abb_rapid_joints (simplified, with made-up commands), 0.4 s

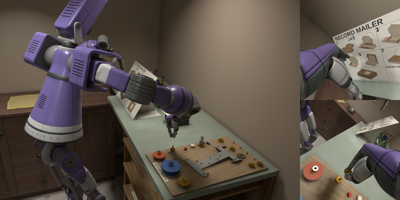R joints 88 107 -100 100 131 -60 -98, 252 -463 110, 5 -3 -100, 34 94 -1, 2, tips 15 35 124, 16 60 125, 6 45 63, -10 43 56. L joints 69 43 -41 117 44 -99 48, 496 175 245, 0 0 -100, -100 0 0, 96, tips 15 12 123, 21 -106 124, 4 -106 125, -13 -107 122. Torso joints 513. Base. Camera -627 -1011 725, 72 57 -39, 63 -77 4
T_ROB_R: MoveAbsJ [87.5,106.6,-99.5,100.1,131.4,-59.9,-97.9], v10, fine, tool0;
T_ROB_R: g_MoveTo 2.0;
T_ROB_R: Set_thumb [14.9,35.2,124.1];
T_ROB_R: Set_index [15.6,59.5,125.4];
T_ROB_R: Set_middle [6.5,44.9,63.1];
T_ROB_R: Set_ring [-10.4,43.0,55.5];
T_ROB_L: MoveAbsJ [68.7,42.6,-40.7,116.6,44.3,-98.6,47.8], v10, fine, tool0;
T_ROB_L: g_MoveTo 96.0;
T_ROB_L: Set_thumb [15.0,12.0,123.1];
T_ROB_L: Set_index [21.1,-105.7,124.2];
T_ROB_L: Set_middle [4.0,-106.2,125.3];
T_ROB_L: Set_ring [-12.6,-106.9,121.5];
Set_torso [513.2];
Set_base [0.0,0.0,0.0];

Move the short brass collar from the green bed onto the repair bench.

T_ROB_R: MoveAbsJ [78.0,99.0,-98.3,117.0,110.4,-28.3,-56.5], v300, fine, tool0;
T_ROB_R: g_MoveTo 0.0;
T_ROB_R: Set_thumb [16.9,49.6,119.5];
T_ROB_R: Set_index [18.6,46.0,120.7];
T_ROB_R: Set_middle [6.4,44.9,63.1];
T_ROB_R: Set_ring [-10.5,42.7,55.7];
